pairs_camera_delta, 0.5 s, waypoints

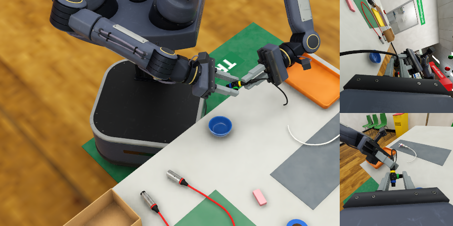R 181 -76 1512, 90 26 35, -5 86 -51, 35. L 220 -88 1509, -79 54 -28, -37 -79 -48, 14. Camera 1284, -4 -61 -79

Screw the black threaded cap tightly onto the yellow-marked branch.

R: position x=+0 y=+0 z=+1 rotation rx=+0.1 ry=+0.1 rz=-0.2 grip=-16 | L: position x=-2 y=+0 z=+0 rotation rx=-5.8 ry=+1.4 rz=+2.7 grip=+13
